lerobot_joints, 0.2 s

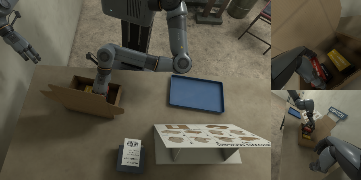R joints 8 82 3 109 120 -69 -48, 506 -326 177, 7 17 -98, 39 90 19, 39, tips 17 19 123, 26 75 125, 6 75 124, -13 40 67. L joints 49 39 -62 119 25 -95 84, 531 25 84, -1 0 -100, -99 -11 1, 89, tips 16 6 124, 29 -101 125, 6 -97 125, -14 -43 57. Torso joints 582. Base. Camera 839 282 921, -42 -11 -90, -34 94 5
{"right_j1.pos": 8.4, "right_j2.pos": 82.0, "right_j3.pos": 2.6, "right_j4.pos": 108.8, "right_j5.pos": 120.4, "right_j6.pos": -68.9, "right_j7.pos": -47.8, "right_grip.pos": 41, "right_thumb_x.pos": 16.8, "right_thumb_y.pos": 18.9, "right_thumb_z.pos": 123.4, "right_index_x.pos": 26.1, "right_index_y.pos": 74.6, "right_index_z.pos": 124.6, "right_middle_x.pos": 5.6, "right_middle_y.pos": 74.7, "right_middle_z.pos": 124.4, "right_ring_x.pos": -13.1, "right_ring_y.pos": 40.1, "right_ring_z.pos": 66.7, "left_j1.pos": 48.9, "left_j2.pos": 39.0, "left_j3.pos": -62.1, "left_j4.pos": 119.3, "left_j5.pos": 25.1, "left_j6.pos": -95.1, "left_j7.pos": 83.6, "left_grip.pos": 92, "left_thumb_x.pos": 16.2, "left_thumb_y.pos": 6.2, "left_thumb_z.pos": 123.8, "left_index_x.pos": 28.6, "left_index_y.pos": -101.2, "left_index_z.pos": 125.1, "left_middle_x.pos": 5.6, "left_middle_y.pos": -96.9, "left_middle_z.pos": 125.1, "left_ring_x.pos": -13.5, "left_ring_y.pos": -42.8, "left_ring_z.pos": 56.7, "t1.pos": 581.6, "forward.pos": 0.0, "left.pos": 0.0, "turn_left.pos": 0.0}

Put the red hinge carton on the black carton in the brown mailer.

{"right_j1.pos": 8.2, "right_j2.pos": 82.0, "right_j3.pos": 2.7, "right_j4.pos": 108.9, "right_j5.pos": 120.5, "right_j6.pos": -68.9, "right_j7.pos": -47.8, "right_grip.pos": 41, "right_thumb_x.pos": 16.7, "right_thumb_y.pos": 18.7, "right_thumb_z.pos": 123.1, "right_index_x.pos": 26.1, "right_index_y.pos": 74.3, "right_index_z.pos": 124.6, "right_middle_x.pos": 5.6, "right_middle_y.pos": 74.6, "right_middle_z.pos": 124.4, "right_ring_x.pos": -13.2, "right_ring_y.pos": 40.0, "right_ring_z.pos": 66.0, "left_j1.pos": 47.1, "left_j2.pos": 37.5, "left_j3.pos": -64.9, "left_j4.pos": 116.7, "left_j5.pos": 21.2, "left_j6.pos": -93.2, "left_j7.pos": 85.7, "left_grip.pos": 77, "left_thumb_x.pos": 16.7, "left_thumb_y.pos": -7.0, "left_thumb_z.pos": 126.3, "left_index_x.pos": 29.1, "left_index_y.pos": -96.7, "left_index_z.pos": 126.5, "left_middle_x.pos": 4.6, "left_middle_y.pos": -90.0, "left_middle_z.pos": 124.6, "left_ring_x.pos": -13.5, "left_ring_y.pos": -42.9, "left_ring_z.pos": 56.7, "t1.pos": 581.7, "forward.pos": 0.0, "left.pos": 0.0, "turn_left.pos": 0.0}
